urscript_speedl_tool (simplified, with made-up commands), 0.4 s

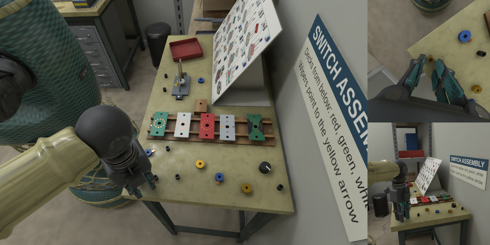R -148 487 180, 0 100 -1, 84 0 55, 26. Camera 521, -7 80 60, 100 8 0

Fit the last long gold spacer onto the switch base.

speedl(in_tool([-0.002, -0.001, 0.019, 0.00, 0.00, 0.00]), a=5)
rq_move(195)
